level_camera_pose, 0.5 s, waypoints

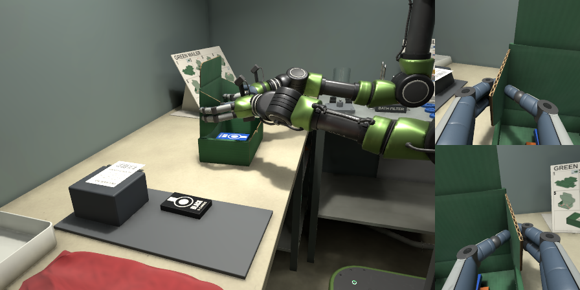R 18 242 1057, -93 17 34, 34 0 94, 0, tips 0 -3 140, 12 12 145, -12 13 145. L -42 242 865, -95 18 25, 26 0 97, 0, tips 0 3 140, 12 -12 145, -12 -13 145. Base. Camera 393, -2 37 93, 100 4 0
R505560514407517534534500594000t500500500i500500500m500500500 L490560466405518525526500597000t500500500i500500500m500500500 B500500500

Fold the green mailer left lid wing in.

R513567509407504537537500593000t500503499i500487495m500491497 L499566466403504524524499597000t500498499i500513495m500509497
